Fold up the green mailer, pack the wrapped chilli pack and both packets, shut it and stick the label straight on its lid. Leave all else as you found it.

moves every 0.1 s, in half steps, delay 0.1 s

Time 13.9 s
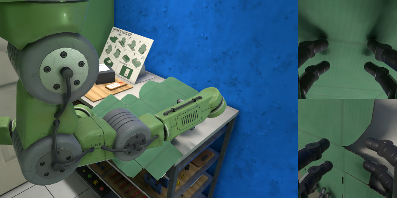C529 R542631446482569570573557462046t518469647i518531647m482531647r482469646e492586355 L478663446548572550427500569052t519534647i518466646m482466647r482534647e375614388

R522550484529502525500
R522548484529502525500
R520550484527502524500
R515544489528504522500
R494530511524504520500 Lt500500499
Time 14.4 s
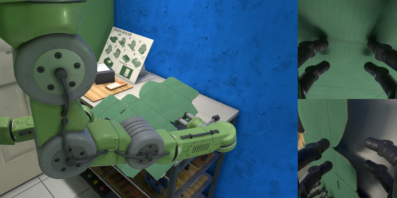C529 R548643443470545584558579479046t518469647i518531647m482531647r482469646e501592355 L478663446548572550427500569052t519534647i518466646m482466647r482534647e375614388

R472516533521504515500
R454504551518504510500
R446498560514502509500 Li500500501
R443496563511496506500 Lt500500501
R448496558509492504500
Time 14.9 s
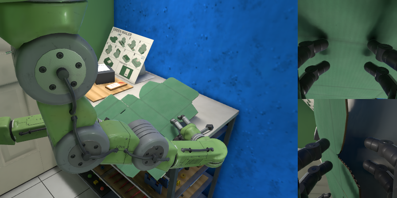C529 R540647452467524591545589493046t518469647i518531647m482531647r482469646e503596359 L478663446548572550427500569052t519534646i518466646m482466647r482534647e375614388

R468498536506494501500
R489498512
hold
Li500499500
L498498500
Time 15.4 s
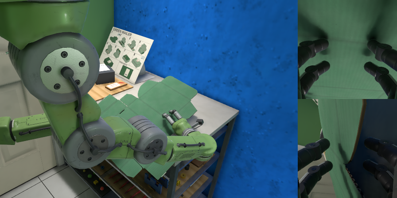C529 R534646461463519591544590499046t518469647i518531647m482531647r482469646e503596363 L478663446548572550427500569051t519534647i518467647m482466647r482534647e375614388

hold
hold
Rt500504500i500496500m500496500r500503500
Rt500505500i500494500m500494500r500505500
Rt500505500
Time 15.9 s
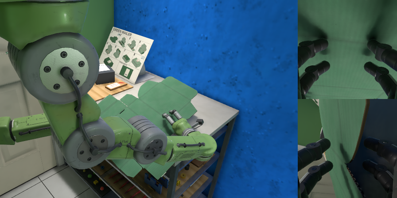C529 R534646461463519591544590499042t518471647i518529647m482529647r482471646e503596363 L478663446548572550427500569052t519534647i518466647m482466647r482534647e375614388

Rt500505500i500494500m500494500r500505500
Rt500505500i500494500m500494500r500505500
Rt500505500i500494500m500494500r500505500
Rt500505500i500494500m500494500r500505500 Li500500499
Rt500505500i500494500m500494500r500505500
